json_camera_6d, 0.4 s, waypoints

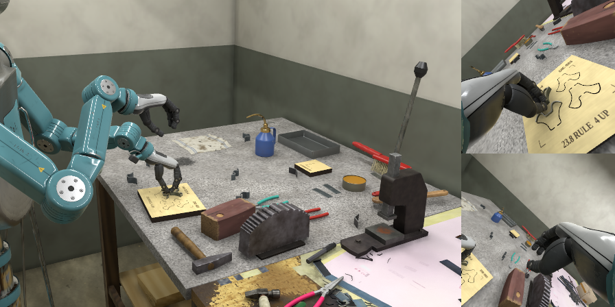R -175 -69 1344, 35 73 59, 72 -61 33, 24, tips 15 27 125, 24 67 125, 7 66 125. L -196 115 1621, 10 95 31, -95 18 -26, 0, tips 15 -37 124, 23 -50 124, 7 -54 125. Base. Camera 717, 2 -94 -35
{"right": {"position": [-0.175, -0.069, 1.344], "rotation": [-0.598, -0.314, 0.737, 0.722, -0.609, 0.327], "gripper": 0.024, "thumb": [0.015, 0.027, 0.125], "index": [0.024, 0.067, 0.125], "middle": [0.007, 0.066, 0.125]}, "left": {"position": [-0.196, 0.115, 1.621], "rotation": [0.307, 0.268, -0.913, -0.947, 0.183, -0.265], "gripper": 0.000, "thumb": [0.015, -0.037, 0.124], "index": [0.023, -0.050, 0.124], "middle": [0.007, -0.054, 0.125]}, "base": [0.000, 0.000, 0.000]}

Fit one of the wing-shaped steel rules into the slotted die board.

{"right": {"position": [-0.175, -0.069, 1.344], "rotation": [-0.598, -0.313, 0.737, 0.722, -0.609, 0.327], "gripper": 0.023, "thumb": [0.015, 0.027, 0.125], "index": [0.024, 0.066, 0.125], "middle": [0.007, 0.065, 0.125]}, "left": {"position": [-0.196, 0.117, 1.621], "rotation": [0.307, 0.268, -0.913, -0.947, 0.183, -0.265], "gripper": 0.002, "thumb": [0.015, -0.036, 0.124], "index": [0.023, -0.051, 0.124], "middle": [0.007, -0.055, 0.125]}, "base": [0.000, 0.000, 0.000]}
